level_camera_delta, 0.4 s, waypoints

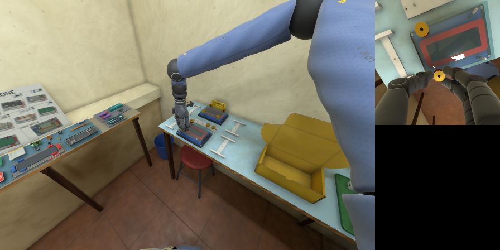R -39 513 586, 0 100 0, 49 0 -87, 17, tips 0 -20 177, 15 20 177, -15 20 178. Base. Camera 581, 0 64 76, 100 0 0

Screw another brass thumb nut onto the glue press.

R501501500500594499485t500507498i500495499m500491497 B500500500
